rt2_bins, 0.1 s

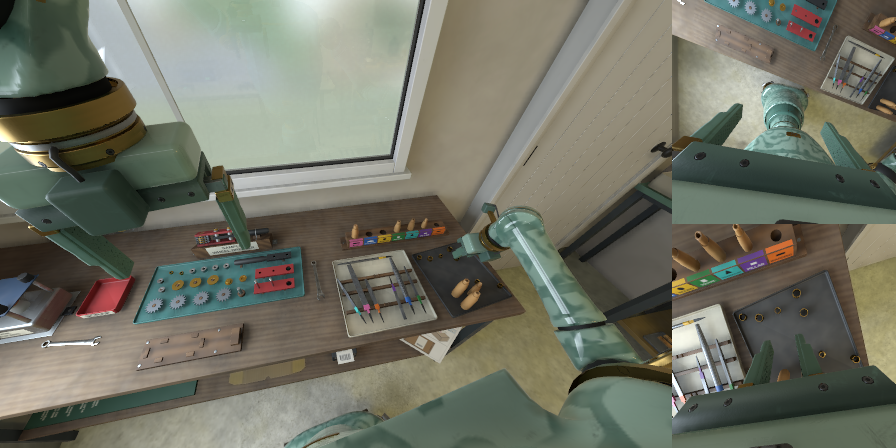R 411 -505 804, 33 -5 -94, -18 -98 -1, 32. L 339 86 1156, 1 -1 -100, 0 -100 1, 110. Base. Camera 152 -25 1349, 65 -21 -73, -30 -95 0

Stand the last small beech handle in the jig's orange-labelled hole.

0 112 128 129 128 128 130 181 128 128 128 128 128 128 0 128 128 128
